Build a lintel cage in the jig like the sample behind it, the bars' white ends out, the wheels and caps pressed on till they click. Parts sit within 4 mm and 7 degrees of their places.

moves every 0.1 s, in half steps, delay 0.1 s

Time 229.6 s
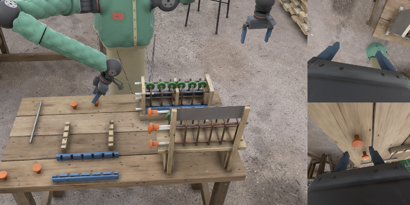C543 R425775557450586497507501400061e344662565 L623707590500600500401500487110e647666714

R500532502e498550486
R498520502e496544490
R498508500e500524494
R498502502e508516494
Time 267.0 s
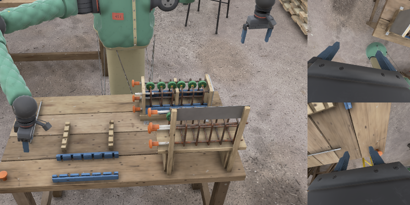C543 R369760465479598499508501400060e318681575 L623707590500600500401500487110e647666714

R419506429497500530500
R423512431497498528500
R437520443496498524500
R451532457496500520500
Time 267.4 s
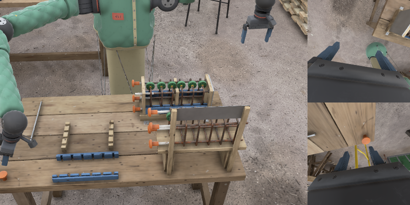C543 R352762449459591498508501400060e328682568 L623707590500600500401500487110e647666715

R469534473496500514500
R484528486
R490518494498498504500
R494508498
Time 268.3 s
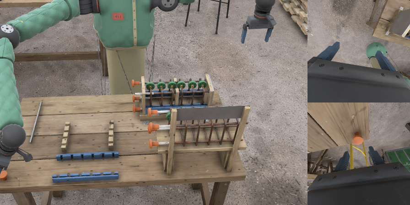C543 R345769443450587496508500400060e336688563 L623707590500600500401500487110e647666715

R498520502
R498528502
R498534500
R498536500
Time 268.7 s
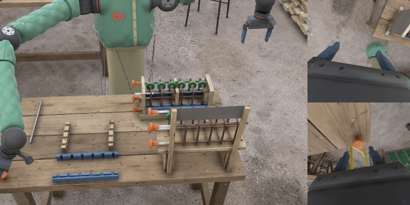C543 R345774443450587496508500400060e336690562 L623707590500600500401500487110e647666715

R496536500
R496526500
R498514502498500500500
R498508502
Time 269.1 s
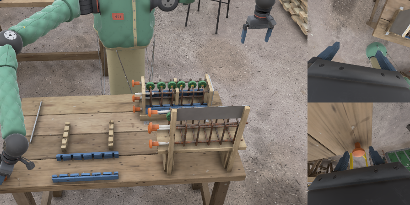C543 R345781443450587496508500400060e338694561 L623707590500600500401500487110e647666715

hold
hold
R498498502500500500460
R498498502500500500460
R498498504500500500460
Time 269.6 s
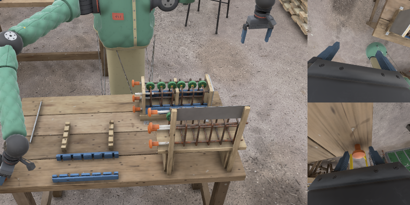C543 R345782443450587496508500400060e338695561 L623707590500600500401500487110e647666715

R498498504500500500460
R498498502500500500465
hold
R498494502
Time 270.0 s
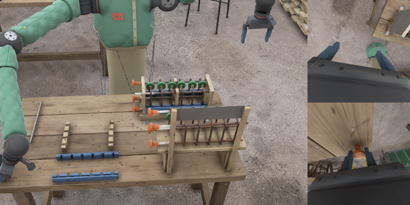C543 R345783443450587496508500400034e338695561 L623707590500600500401500487110e647666715

R496482502
R498464504500500498500
R508448512500500496500
R520440520500500492500e498470504
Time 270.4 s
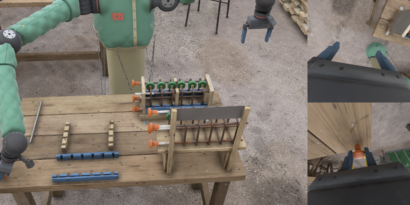C543 R345778443451587496508500400034e337693562 L623707590500600500401500487110e647666715

R541446535502500484500e486472510
R557458549502502476500
R571472561503502470500
R581482569503500466500
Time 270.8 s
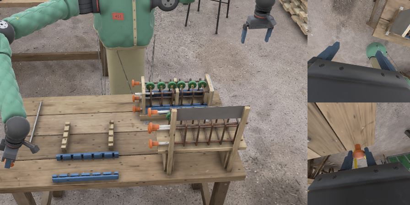C543 R356767451463593496507499400034e329685567 L623707590500600500401500487110e647666715

R585488570503500464500
R591488574503500464500
R593488576503500462500e468510521
R591490574503500462500
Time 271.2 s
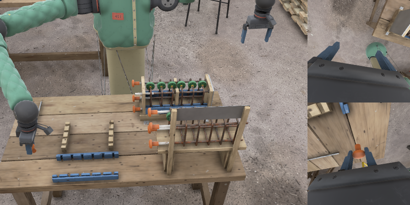C543 R375765467488599498508499400034e318685574 L623707590500600500401500487110e647666715

R591488574505500462500
R589488574505500464500
R591488576503500462500e476524516
R591486576503500462500e478522516
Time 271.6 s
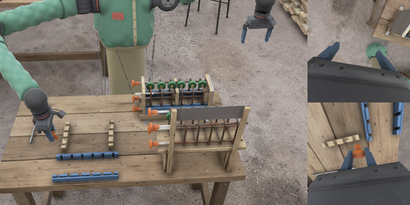C543 R396762483514599501508500400034e310688580 L623707590500600500401500487110e647666714

R591484574503500462500e484524512
R591486574503500464500
R591486576503500462500
R589484574503500462500
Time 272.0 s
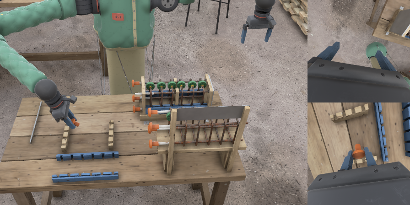C543 R416759499540592503508499400034e304692585 L623707590500600500401500487110e647667714

R589484574503500462500e494532504
R589482572503500462500e496530502
R591482576503500462500e498538500
R591482576503500462500e502542498
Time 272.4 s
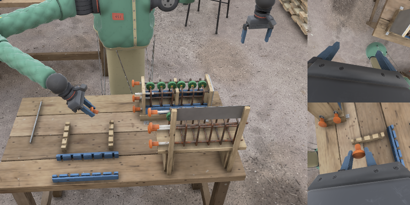C543 R436755515563577504507499400034e300698588 L623707590500600500401500487110e647666714

R587482572503500464500e506540494
R587480570503500464500
R577484559501500470500
R569488549502500476500
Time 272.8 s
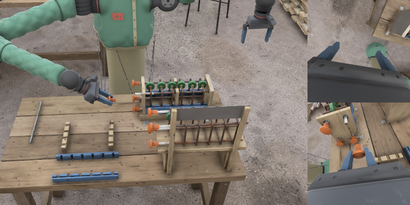C543 R455752530581559506507500400034e300705588 L623707590500600500401500487110e647666714

R561490533502500484500
R550494519
R538496511500500496500e531500471
R528496507
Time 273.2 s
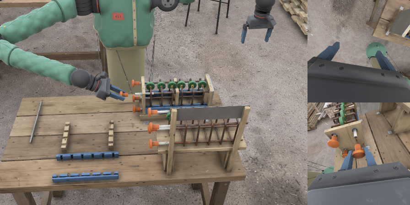C543 R468751536586551506507500400034e305710584 L623707590500600500401500487110e647666714

R516496506
R506496504
R500498502
hold
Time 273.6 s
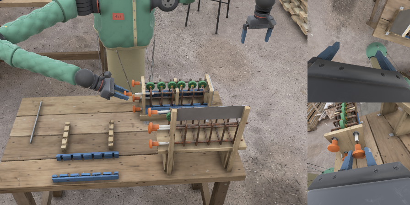C543 R471751537586550506507500400034e307708582 L623707590500600500401500487110e647666714

hold
hold
R498496502
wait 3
R504496502
R510496502
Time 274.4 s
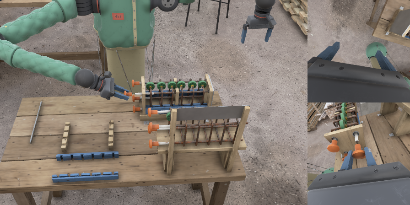C543 R471751537586550506507500400034e308708581 L623707590500600500401500487110e647666714

R514496502500498500500
R516496504
R514496504
R508496502
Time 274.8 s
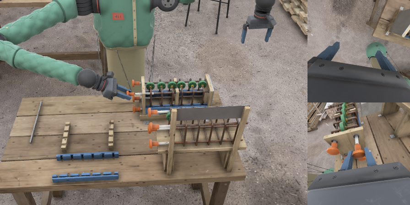C543 R474750537586550507508500400034e310708579 L623707590500600500401500487110e647666714

R502496502
R500498502
hold
hold
